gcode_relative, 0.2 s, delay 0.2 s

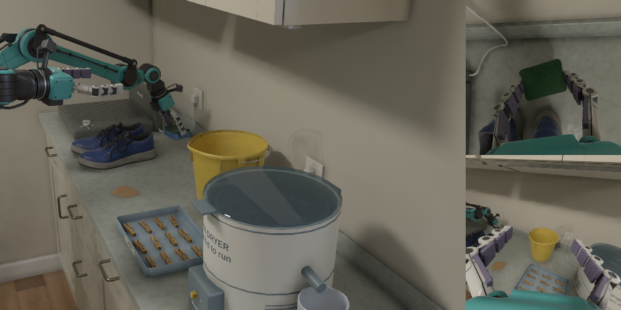R 428 -336 472, 93 36 -12, 35 -93 -11, 116. L 845 316 100, 43 9 -90, 21 -98 0, 80. Camera 134 -1599 787, 42 83 -36, 90 -44 3

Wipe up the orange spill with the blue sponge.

T1 G91 G1 X0.4 Y-0.3 Z-0.2
T2 G91 G1 X-25.1 Y-40.3 Z-3.3 A0.0 B0.8 C1.0 S79.0
